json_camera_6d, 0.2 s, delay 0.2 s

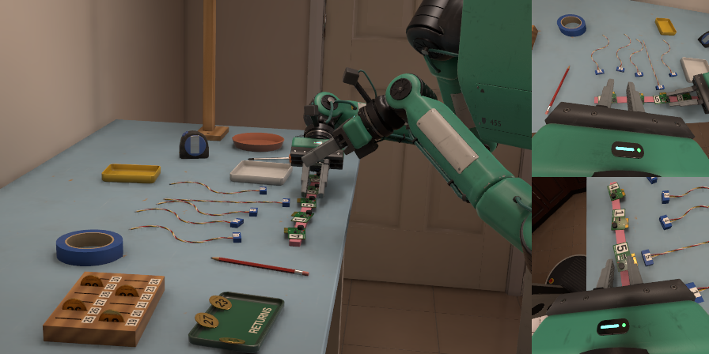R 98 29 1703, -14 83 -55, -99 -7 14, 24. L 84 -36 1482, -79 47 39, 31 -25 92, 24. Camera 1338, 3 -96 -27
{"right": {"position": [0.098, 0.029, 1.703], "rotation": [-0.076, -0.557, -0.827, -0.988, -0.072, 0.139], "gripper": 0.024}, "left": {"position": [0.084, -0.036, 1.482], "rotation": [-0.525, -0.849, -0.057, 0.306, -0.251, 0.918], "gripper": 0.024}}

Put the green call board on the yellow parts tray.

{"right": {"position": [0.097, 0.033, 1.702], "rotation": [-0.077, -0.557, -0.827, -0.987, -0.073, 0.141], "gripper": 0.024}, "left": {"position": [0.084, -0.036, 1.482], "rotation": [-0.525, -0.849, -0.058, 0.305, -0.251, 0.918], "gripper": 0.024}}
